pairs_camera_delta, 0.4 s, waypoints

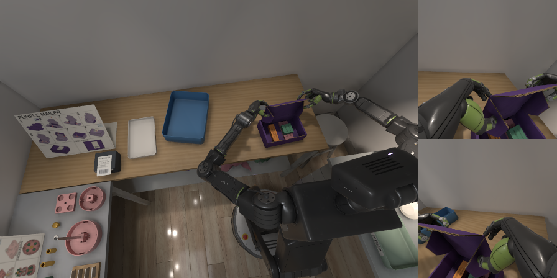R 521 -203 1107, -73 48 49, -30 -87 39, 43, tips 14 18 124, 24 75 125, 6 75 125, -10 40 66, -21 40 59. L 320 -158 1095, 80 16 58, 13 90 -42, 42, tips 13 -18 124, 24 -75 126, 6 -75 125, -10 -40 66, -21 -39 59. Base. Camera 1130, -3 -41 -91

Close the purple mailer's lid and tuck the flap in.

R: position x=-4 y=+5 z=-1 rotation rx=+0.0 ry=+0.0 rz=+0.1 grip=-7 thumb thumb_x=+2 thumb_y=+5 thumb_z=+0 index index_x=+0 index_y=-5 index_z=+0 middle middle_x=+0 middle_y=-5 middle_z=+0 ring ring_x=+0 ring_y=+0 ring_z=+0 little little_x=+0 little_y=+0 little_z=+0 | L: position x=+5 y=+3 z=-1 rotation rx=+0.0 ry=+0.0 rz=-0.1 grip=-7 thumb thumb_x=+2 thumb_y=-5 thumb_z=+1 index index_x=+0 index_y=+7 index_z=-1 middle middle_x=+0 middle_y=+5 middle_z=+0 ring ring_x=+0 ring_y=+0 ring_z=+0 little little_x=+0 little_y=+0 little_z=+0 | base forward=+0 left=+0 turn_left=+0.0
